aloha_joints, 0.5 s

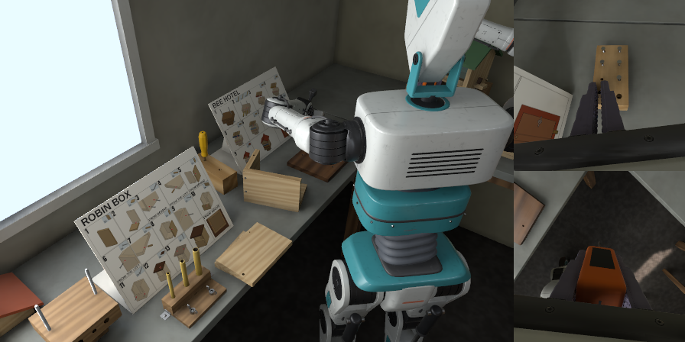R joints 112 43 -88 99 -71 104 72, 438 -203 335, -1 0 -100, -23 -97 0, 42. L joints 77 19 -106 51 -95 21 11, 744 104 51, 63 -34 -70, -48 -88 0, 6. Torso joints 400. Base. Camera -776 497 985, 79 -8 -61, -10 -99 -1
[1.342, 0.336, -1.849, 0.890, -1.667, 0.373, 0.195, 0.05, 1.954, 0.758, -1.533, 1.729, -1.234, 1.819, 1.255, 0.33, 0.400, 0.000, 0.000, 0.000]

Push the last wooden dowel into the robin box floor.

[1.412, 0.398, -1.867, 1.009, -1.724, 0.409, 0.291, 0.00, 1.956, 0.756, -1.532, 1.728, -1.233, 1.821, 1.256, 0.25, 0.400, 0.000, 0.000, 0.000]
